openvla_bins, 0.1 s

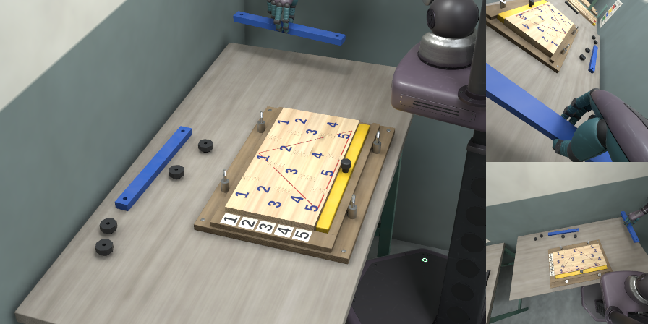R 130 -407 2284, 2 81 59, -42 54 -73, 28, tips 17 24 125, 22 67 127, 3 67 126, -10 40 66, -21 39 59. Base. Camera 1148, -2 -81 -59

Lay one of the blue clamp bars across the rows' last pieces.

131 140 112 127 127 127 36 128 128 128 128 128 128 128 128 128 128 128 128 128 128 128 128 128 128
